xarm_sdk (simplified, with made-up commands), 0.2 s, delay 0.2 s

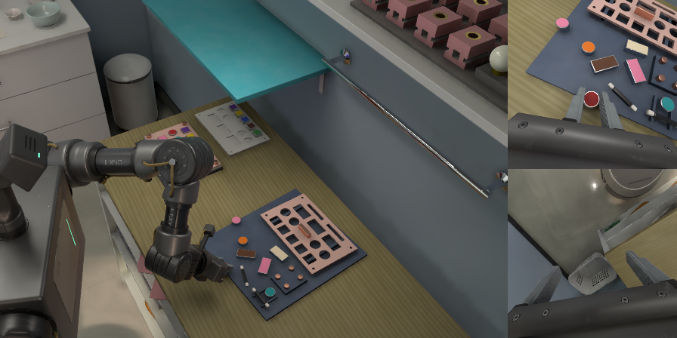R 416 -451 257, 0 0 -100, 0 100 0, 110. L 477 132 31, 50 43 -75, 66 -75 0, 25. Base. Camera 421 -803 1289, 10 71 -69, 99 -14 0
right.set_servo_cartesian([416.4, -451.1, 256.9, 180.0, 0.0, 180.0])
right.set_gripper_position(850)
left.set_servo_cartesian([477.0, 132.1, 30.6, 179.7, -41.4, 41.3])
left.set_gripper_position(195)
base.move(0.0, 0.0, 0.0)

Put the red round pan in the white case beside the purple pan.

right.set_servo_cartesian([416.5, -451.0, 256.9, 180.0, 0.0, 180.0])
left.set_servo_cartesian([477.5, 146.9, 51.5, 179.6, -41.3, 41.4])
left.set_gripper_position(149)
